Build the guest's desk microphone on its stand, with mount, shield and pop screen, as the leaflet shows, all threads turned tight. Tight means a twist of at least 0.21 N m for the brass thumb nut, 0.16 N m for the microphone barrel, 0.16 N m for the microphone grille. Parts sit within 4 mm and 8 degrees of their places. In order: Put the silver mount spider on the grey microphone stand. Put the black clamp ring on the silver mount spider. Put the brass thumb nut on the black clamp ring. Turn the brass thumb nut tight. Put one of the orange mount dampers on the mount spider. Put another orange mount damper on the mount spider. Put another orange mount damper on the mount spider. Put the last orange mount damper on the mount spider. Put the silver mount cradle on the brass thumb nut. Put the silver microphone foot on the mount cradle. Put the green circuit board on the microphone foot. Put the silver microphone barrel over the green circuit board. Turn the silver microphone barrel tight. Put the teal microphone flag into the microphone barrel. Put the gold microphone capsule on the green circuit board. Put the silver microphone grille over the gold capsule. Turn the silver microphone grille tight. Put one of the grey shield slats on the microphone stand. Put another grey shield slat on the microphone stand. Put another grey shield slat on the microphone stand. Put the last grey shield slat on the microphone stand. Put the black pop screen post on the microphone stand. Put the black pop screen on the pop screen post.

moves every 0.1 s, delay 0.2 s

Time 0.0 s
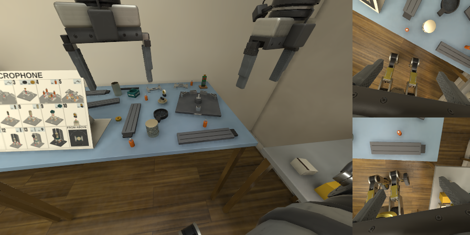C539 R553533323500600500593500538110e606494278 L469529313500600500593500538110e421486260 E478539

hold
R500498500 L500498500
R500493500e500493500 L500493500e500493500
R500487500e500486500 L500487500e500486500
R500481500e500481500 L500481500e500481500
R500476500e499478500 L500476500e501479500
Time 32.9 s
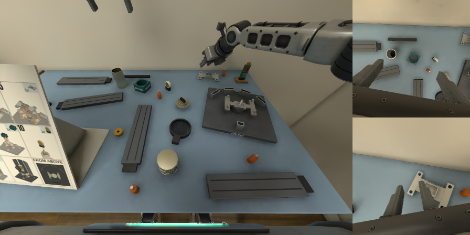C550 R534573396472575560591500542031e584521300 L450518371506596528598500479110e424491293 E500550

B456499519
B448499522
B441499524
R499499499 L499499499 B437498526
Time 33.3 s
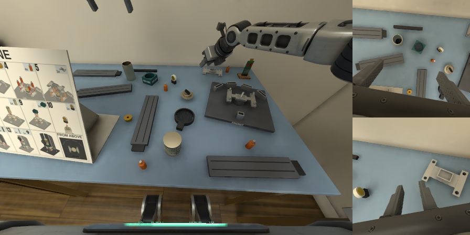C550 R534572396472575560591500542031e584521302 L450518371506596528598500479110e424491296 E500550

B435498528
B435498528
B436498528
B439498526
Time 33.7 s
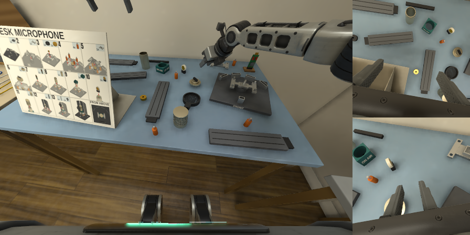C550 R534572396472575560591500542031e584521303 L449518371506596529598500479110e424491297 E500550

B443499524
B450499521
B459499518
R502501501 L501501501 B468500514
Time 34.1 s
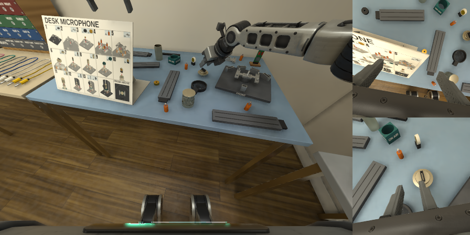C550 R534572396472575560591500542031e584521302 L449518372506596529598500479110e424491296 E500550

B478500510
B489500505
B501500505
B512500513
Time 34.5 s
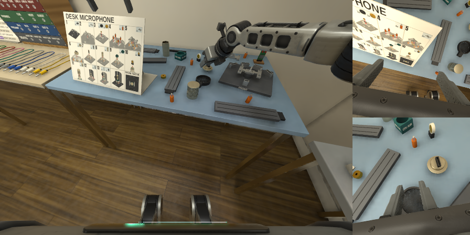C550 R535572396472575560591500542031e584521301 L449518372506596529598500479110e424491294 E500550

R499501501 B524501526
R498501501 B535501539
R497501501 L498501501 B545502551
B552503560
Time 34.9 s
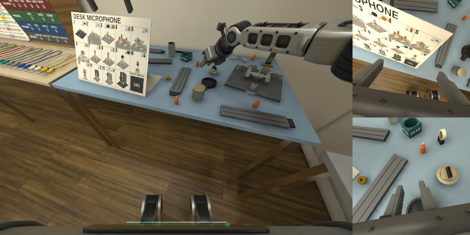C550 R534572396472575560591500542031e585521297 L449518371506596529598500479110e424491292 E500550

B558504567
R499500501 B562504571
L499501500 B564504573
B564504573
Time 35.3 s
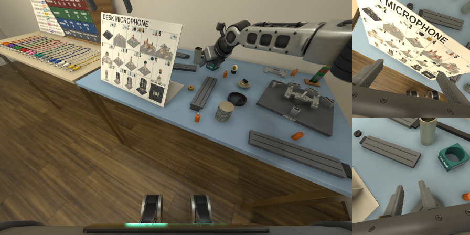C550 R534572396472575560591500542031e585521294 L449518371506596529598500479110e425491291 E500550

B561504570
B556504565
B550503557
L501499499 B541502547
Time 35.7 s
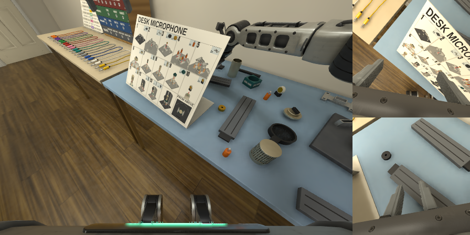C550 R534572396472575559591500542031e585521295 L449518371506596529598500479110e425491291 E500550

R501499499 B531501535
R502499498 B520501523
L501499499 B508500510
R502499499 L502499500
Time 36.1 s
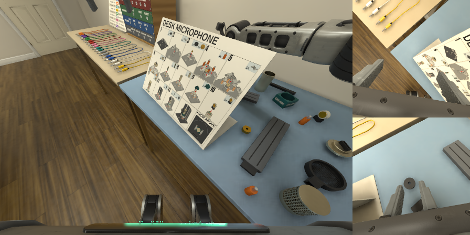C550 R534572396472575559591500542031e584521298 L449518371506596528598500479110e424491291 E500550

hold
hold
hold
L499500500
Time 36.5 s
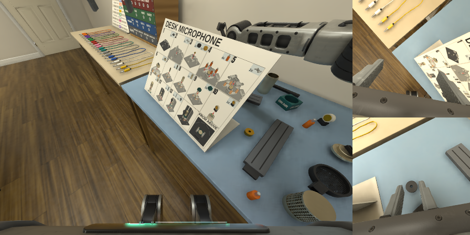C550 R534572396472575560591500542031e584521300 L450518371506596529598500479110e424491293 E500550

hold
hold
R497507501500500500529
R495513502501499500500
R494516503
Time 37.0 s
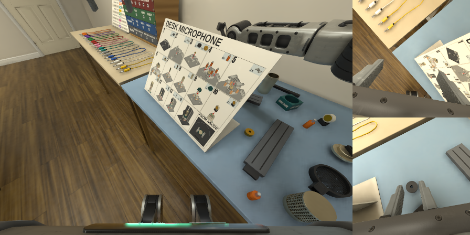C550 R534572396472575560591500542031e584521300 L450518371506596529598500479110e424491292 E500550

R495514503501499500500
R496508501
hold
hold
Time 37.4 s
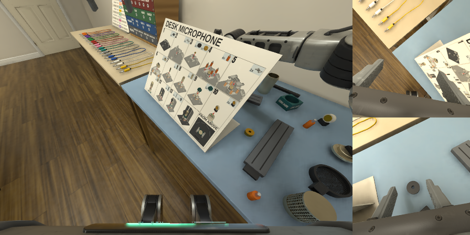C550 R532578397471575560590500543060e582525301 L450518371506596529598500479110e424491292 E500550

hold
R500505502
R499510504
R498517505
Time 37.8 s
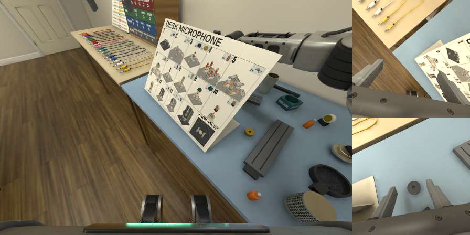C550 R532579397471574560590500544060e581525301 L450518371506596529598500479110e424491292 E500550

R498520507500500501500
R497520507
R498516506
R498510503
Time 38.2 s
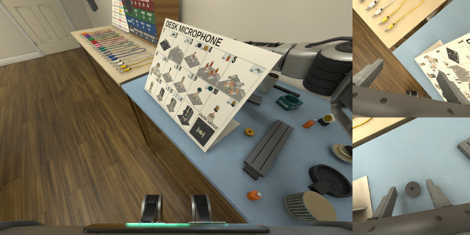C550 R531586399470574560590501544060e578530303 L450518371506596529598500479110e424491292 E500550

R499505502
hold
R500501500
R500500500500500500470
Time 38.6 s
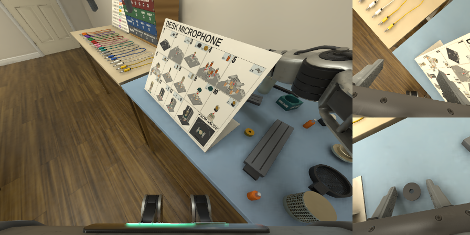C550 R530590401471574560590501544060e575534303 L450518371506596529598500479110e424491292 E500550

hold
hold
hold
hold
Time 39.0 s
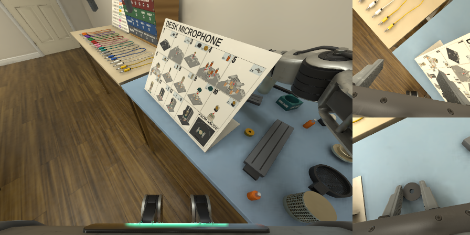C550 R530590401470574560590501544034e575534303 L450518371506596529598500479110e424491292 E500550

hold
R500496500 L500498494500503500500
R500490500 L501495485499507500500
R500480500e502486500 L501490473499512501500
R500472500 L501486463498517501500
R500463500 L500483455498521501500
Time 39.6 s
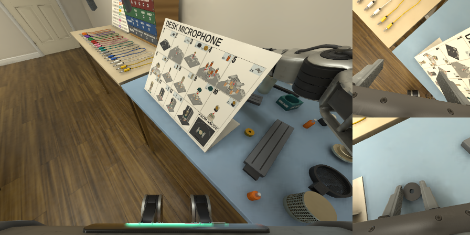C550 R530588401470574560590501544035e576533303 L450517368507596528597500474110e421491291 E500550

R500460500 L501483453498522501500e473494477
R501466500 L501484454499521500500e476495479
R500477500 L501485458499519500500e480498482
R500489501 L500489469499515500500e487499488
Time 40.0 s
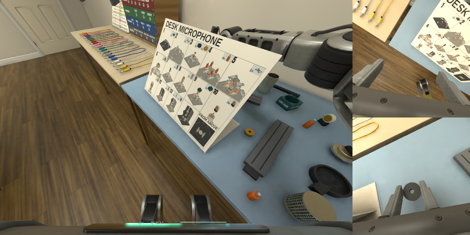C550 R530574401471574560590500544035e577525303 L450510350513596523585501448110e408488282 E500550

L501493481498510500500
R500500500 L501497491
hold
hold
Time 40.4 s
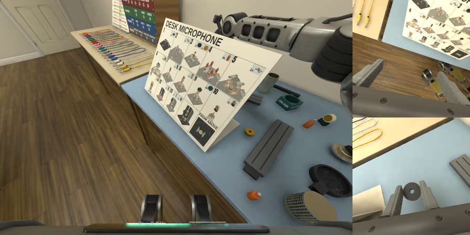C550 R530567401471574560590501544035e577522303 L450505337518597519571501430110e402487276 E500550

hold
B499500499
B495500492
B488500479
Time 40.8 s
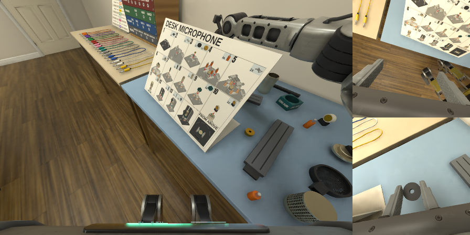C550 R530567401470574560590501544035e577522303 L450505336518597518571500430110e402487276 E500550

B479501465
R502499499 L502499499501501500500 B471501452
R502499499 B465502441
L501499500 B461502433
